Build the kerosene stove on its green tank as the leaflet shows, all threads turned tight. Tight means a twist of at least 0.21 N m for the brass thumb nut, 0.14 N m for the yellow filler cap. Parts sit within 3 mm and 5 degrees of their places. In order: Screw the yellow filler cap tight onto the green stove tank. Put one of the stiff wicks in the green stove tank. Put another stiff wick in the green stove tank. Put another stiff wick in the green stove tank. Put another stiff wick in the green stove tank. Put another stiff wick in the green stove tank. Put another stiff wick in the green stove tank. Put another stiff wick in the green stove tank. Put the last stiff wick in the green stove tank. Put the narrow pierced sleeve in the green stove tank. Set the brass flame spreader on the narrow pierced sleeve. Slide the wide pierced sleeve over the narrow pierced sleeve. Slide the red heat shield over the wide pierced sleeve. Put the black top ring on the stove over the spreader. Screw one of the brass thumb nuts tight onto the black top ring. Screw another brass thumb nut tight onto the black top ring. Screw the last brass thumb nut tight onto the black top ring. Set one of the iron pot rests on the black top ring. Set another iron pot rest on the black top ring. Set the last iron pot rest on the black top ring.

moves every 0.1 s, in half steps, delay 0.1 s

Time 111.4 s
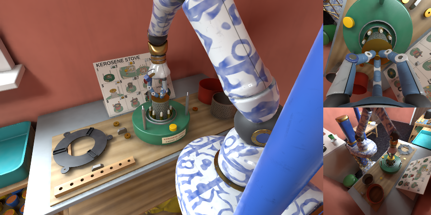C536 R496602413501600499447502585009t500488646i511506646m488507645e514498345

hold
R500500500t500507497i491494495m509494495
R500498500t500501500i499500500m501500500
Rt500499500i501500500m499500500
Rt500499500i501501500m499501500
Rt500498499i502501499m499501499
Rt500498499i502501499m498501499
Rt500492500i507504500m493504500
hold
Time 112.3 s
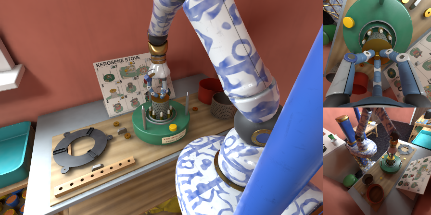C536 R496602413501600499447502585015t500485646i513508646m486509645e515498345

Rm496502501
R500496500t500497500i503502501m498501501
R500480500t500493500i507504500m494503500
R504462501500502500500t500488500i511506500m489506500
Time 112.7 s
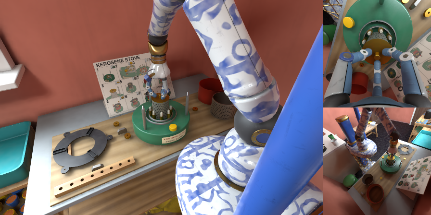C536 R496601413501600499447502585029t500477646i519511646m480512646e515498345

R523442505500508500500t500483500i515508500m485508500
R544434508500514500500t500482500i516509500m484509500
R576456515500518500500t500481500i517510500m483509500
R599490520499522499500t500482500i517510500m483509500e526490507
